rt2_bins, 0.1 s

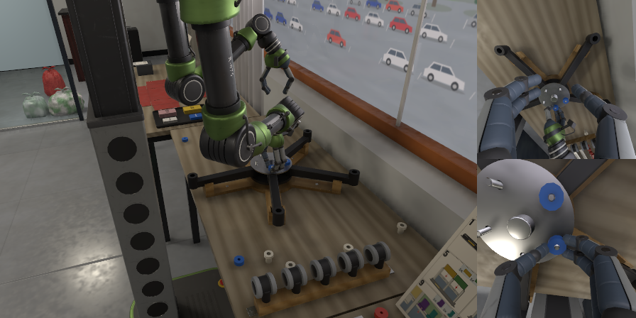R 344 94 95, -1 -1 -100, 29 -96 1, 17, tips 0 -18 144, 12 18 145, -12 14 145. L 448 301 292, 0 0 -100, 86 -51 0, 47, tips 0 32 146, 12 -31 146, -12 -32 146. Base. Camera -81 -875 740, 26 82 -50, 95 -32 -3

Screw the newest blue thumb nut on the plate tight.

0 128 128 128 128 128 91 251 128 128 129 128 129 128 128 128 128 128 128 128 128 128 128 161 128 128 128 128 128 128 128 128 128 128 128 128
